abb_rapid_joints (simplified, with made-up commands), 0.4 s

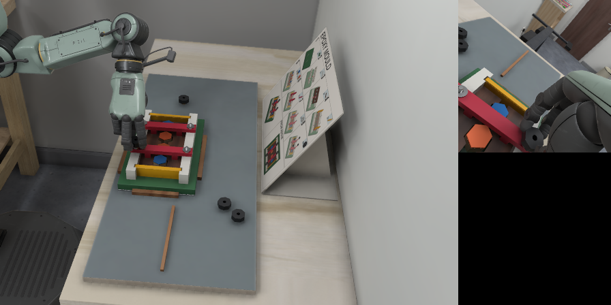R joints 5 5 108 -39 -105 72, 504 -157 102, 1 -1 -100, 0 -100 1, 12, tips 2 39 146, 34 68 150, 4 74 149, -13 51 68. Torso joints 781. Base. Camera 681 -1146 892, 4 77 -64, 100 0 7
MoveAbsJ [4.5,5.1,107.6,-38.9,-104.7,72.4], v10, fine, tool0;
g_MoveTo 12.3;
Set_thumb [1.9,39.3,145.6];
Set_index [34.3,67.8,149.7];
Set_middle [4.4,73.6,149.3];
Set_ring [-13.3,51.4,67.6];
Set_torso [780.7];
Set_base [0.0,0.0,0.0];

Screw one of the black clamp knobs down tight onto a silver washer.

MoveAbsJ [4.7,5.5,107.5,-38.7,-105.8,72.9], v10, fine, tool0;
g_MoveTo 15.7;
Set_thumb [3.9,37.0,145.6];
Set_index [34.8,70.3,149.8];
Set_middle [3.9,75.1,148.8];
Set_base [-0.1,0.0,0.0];
